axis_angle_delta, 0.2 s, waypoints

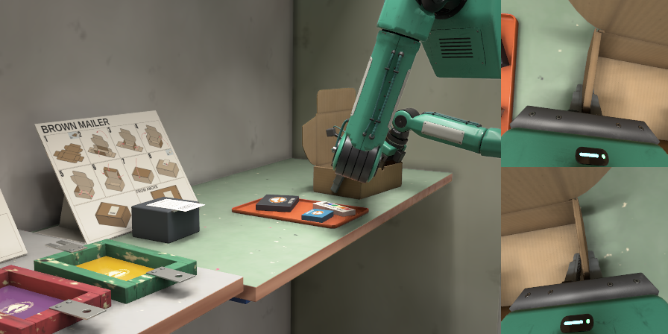R 563 -200 30, 45 9 -89, 21 -98 1, 15. L 513 37 25, 45 9 -89, 20 -98 0, 9. Base. Camera -836 1398 418, 78 -60 -17, -61 -79 0

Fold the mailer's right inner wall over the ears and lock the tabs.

right position: 0.3 -0.2 -0.2; rotation: -0.12 -0.97 0.21 2.1; gripper: 0.8
left position: -0.1 0.5 -1.1; rotation: 0.34 -0.94 -0.04 2.0; gripper: 0.7
base: 0.0 0.0 0.0
